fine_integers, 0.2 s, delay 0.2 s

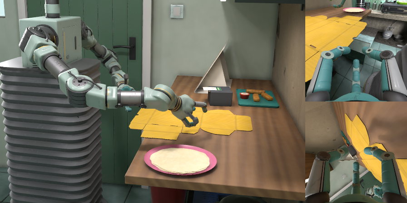R 703 -199 96, 48 76 -43, -82 21 -53, 45, tips 0 -30 147, 27 16 147, -26 15 147. L 357 93 23, 45 -84 -29, -69 -54 48, 35, tips 0 25 147, 22 -13 147, -23 -13 147. Base. Camera 808 -1656 558, -18 94 -28, 98 20 2
70316,-19871,9627,-14829,13832,2455,4482,0,-3036,14661,2662,1556,14654,-2597,1508,14683,35686,9260,2323,19300,-5508,10347,3514,0,2535,14651,2156,-1272,14654,-2293,-1292,14704,0,0,0

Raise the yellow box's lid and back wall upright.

70289,-19874,9669,-14829,13828,2448,4484,0,-3070,14683,2630,1540,14644,-2623,1520,14692,35551,8670,1611,19185,-5455,10461,3551,0,2563,14628,2186,-1283,14664,-2285,-1268,14703,-8,-2,0
